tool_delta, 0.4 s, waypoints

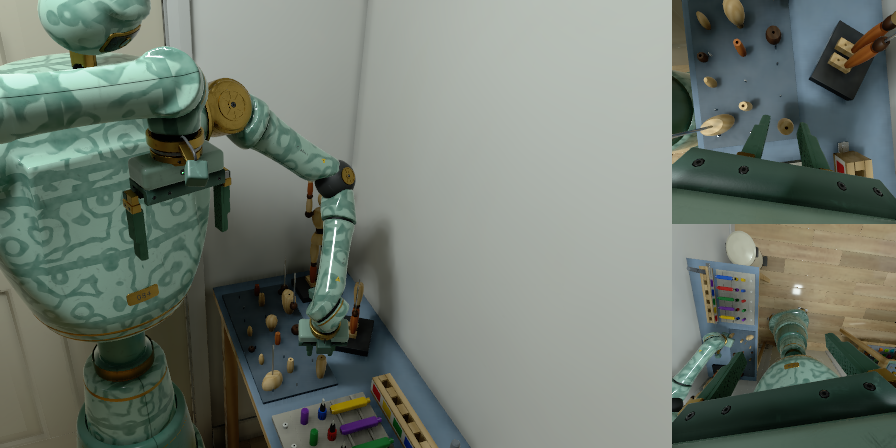R -176 435 671, 0 100 0, -74 1 -67, 110. L 34 985 1046, -3 93 38, 100 0 8, 38. Base. Camera 1080, 4 51 86, 100 -7 0

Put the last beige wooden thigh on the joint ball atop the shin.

R500500500 L484506536 B500500500
